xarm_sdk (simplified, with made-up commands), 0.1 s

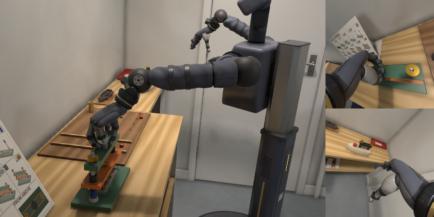R 539 -324 279, 0 0 -100, 100 1 0, 96, tips 15 -12 123, 21 106 124, 4 106 125, -13 107 122, -28 104 102. L 148 756 158, 0 0 -100, -50 -86 0, 21, tips 16 -28 124, 24 -64 125, 6 -64 126, -10 -41 57, -21 -40 52. Base. Camera -587 1397 621, 59 -74 -33, -77 -64 6
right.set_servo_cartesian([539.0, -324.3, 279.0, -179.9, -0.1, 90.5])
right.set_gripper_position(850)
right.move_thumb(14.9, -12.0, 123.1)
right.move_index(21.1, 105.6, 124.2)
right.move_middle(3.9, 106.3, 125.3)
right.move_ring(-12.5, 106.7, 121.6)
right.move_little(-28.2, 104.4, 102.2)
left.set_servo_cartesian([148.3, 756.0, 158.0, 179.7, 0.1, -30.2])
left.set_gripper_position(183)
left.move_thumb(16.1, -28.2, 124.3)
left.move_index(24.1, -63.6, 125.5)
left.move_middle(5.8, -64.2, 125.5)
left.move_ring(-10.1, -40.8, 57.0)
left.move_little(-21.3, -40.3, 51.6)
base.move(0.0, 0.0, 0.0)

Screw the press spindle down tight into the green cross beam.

right.set_servo_cartesian([539.0, -324.4, 279.1, -179.9, -0.1, 90.5])
left.set_servo_cartesian([148.5, 756.3, 158.8, 179.8, 0.1, -49.9])
left.set_gripper_position(50)
left.move_thumb(16.1, -39.6, 121.5)
left.move_index(22.9, -56.7, 123.5)
left.move_middle(5.8, -58.5, 123.4)
left.move_ring(-10.2, -41.9, 56.4)
left.move_little(-21.3, -41.3, 50.7)
